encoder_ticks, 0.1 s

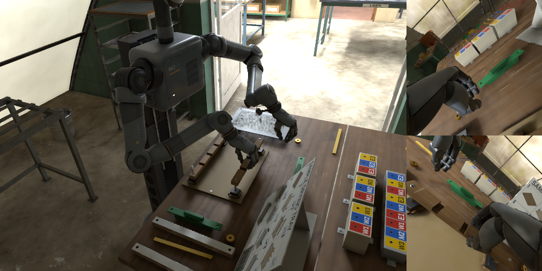R joints 12 26 -59 122 -7 -81 55, 429 4 90, 2 0 -100, 97 22 2, 22, tips 17 28 123, 25 66 124, 6 66 124, -14 66 121. L joints 20 68 -53 129 16 -70 82, 495 216 110, 0 0 -100, -98 -18 0, 11, tips 17 -33 123, 25 -61 124, 6 -61 124, -14 -61 121. Torso joints 737. Base. Camera 920 -827 893, -54 62 -57, 78 62 -6
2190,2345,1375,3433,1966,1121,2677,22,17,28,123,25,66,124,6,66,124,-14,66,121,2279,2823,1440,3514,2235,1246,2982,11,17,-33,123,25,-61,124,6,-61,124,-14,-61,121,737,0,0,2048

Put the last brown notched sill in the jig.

2187,2346,1373,3434,1964,1123,2678,8,20,57,112,23,48,118,6,58,121,-14,61,119,2279,2823,1440,3513,2235,1247,2982,12,17,-32,124,25,-61,125,6,-62,125,-14,-62,121,737,0,0,2048
